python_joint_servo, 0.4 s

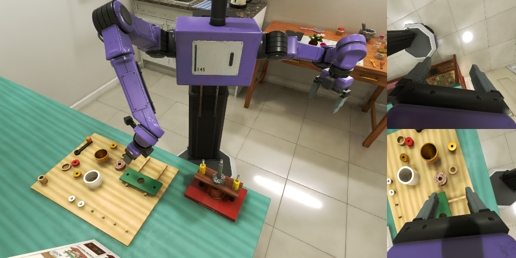R joints 130 18 16 103 -33 -77 7, 438 -312 898, -27 -41 -87, -83 55 0, 66. L joints 134 113 71 137 -15 -159 37, 290 410 1051, 0 0 -100, 87 50 0, 94. Torso joints 758. Base. Camera 978 -98 1553, -72 1 -69, 0 100 2
right.servo_j([2.276, 0.322, 0.285, 1.798, -0.580, -1.352, 0.115])
right.gripper.move(0.066)
left.servo_j([2.337, 1.973, 1.240, 2.391, -0.266, -2.767, 0.652])
left.gripper.move(0.094)
torso.move(0.758)
base.move(0.000, 0.000, 0.000)

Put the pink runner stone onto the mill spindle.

right.servo_j([2.197, 0.442, 0.164, 1.634, -0.442, -1.375, 0.187])
left.servo_j([2.335, 1.972, 1.243, 2.390, -0.263, -2.767, 0.654])
